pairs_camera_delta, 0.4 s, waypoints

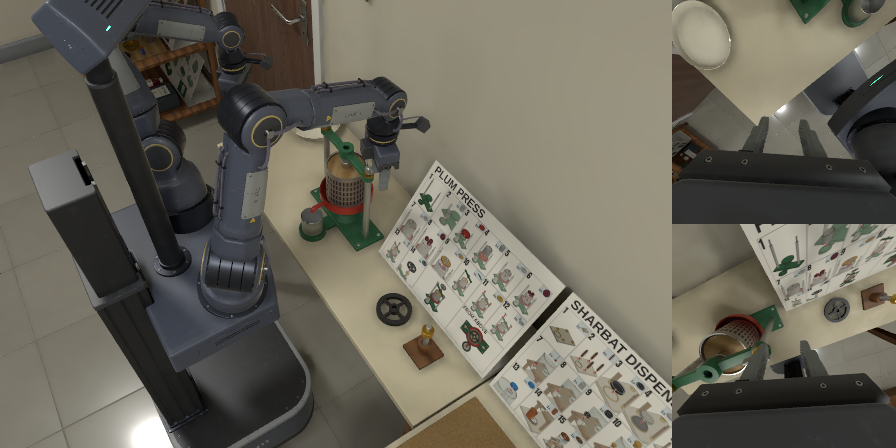R 100 -108 1319, 1 63 77, 23 75 -62, 46. L -252 -313 1527, 1 63 78, -24 76 -61, 43. Base. Camera 1236, -1 -63 -78

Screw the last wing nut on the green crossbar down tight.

R: position x=-33 y=-1 z=+1 rotation rx=+0.1 ry=-4.7 rz=-5.4 grip=-1 | L: position x=+0 y=+0 z=-1 rotation rx=-0.2 ry=-0.1 rz=+0.1 | base forward=+0 left=+0 turn_left=+0.0
